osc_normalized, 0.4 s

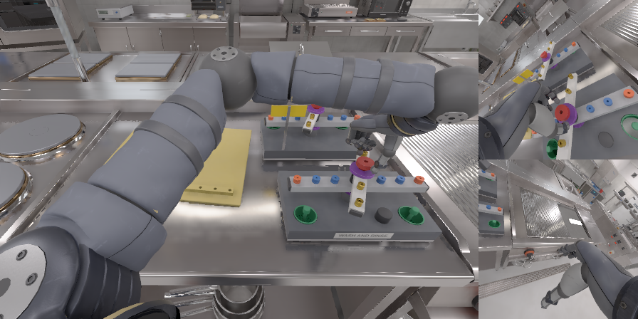R 458 -329 351, 0 0 -100, 100 0 0, 96, tips 15 -12 123, 21 106 124, 4 106 125, -13 107 122, -28 104 102. L 602 108 173, 0 0 -100, -65 -76 0, 28, tips 15 -17 125, 15 -76 125, 6 -44 74, -10 -40 66, -21 -39 60. Base. Head 41 39. Camera 114 56 500, 58 51 -64, 66 -75 0

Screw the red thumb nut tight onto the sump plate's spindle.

[0.000, 0.000, 0.000, 0.000, 0.000, 0.000, -1.00, 0.000, 0.000, 0.000, 0.000, 0.000, 0.000, 0.000, 0.000, 0.000, 0.000, 0.000, 0.000, 0.000, 0.000, 0.000, 0.003, 0.004, -0.037, 0.000, 0.000, 0.000, 0.62, 0.001, -0.026, 0.000, 0.000, 0.038, 0.000, 0.000, 0.000, 0.000, 0.000, 0.000, 0.000, 0.000, 0.000, 0.000, 0.000, 0.000, 0.000, 0.000, 0.000]
